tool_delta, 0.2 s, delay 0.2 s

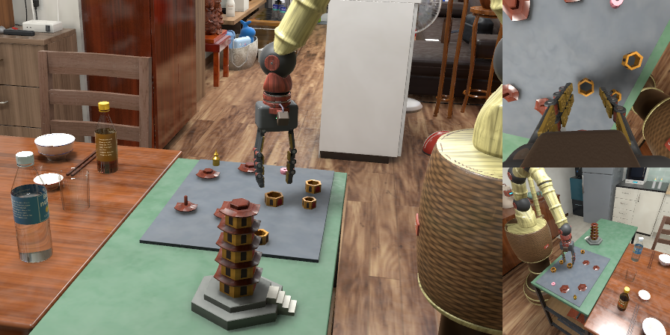R 68 570 1404, 1 100 0, 98 -1 18, 57. Base. Camera 649, 1 37 93, 100 -2 0

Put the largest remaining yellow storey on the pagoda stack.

R497499522 B500500500
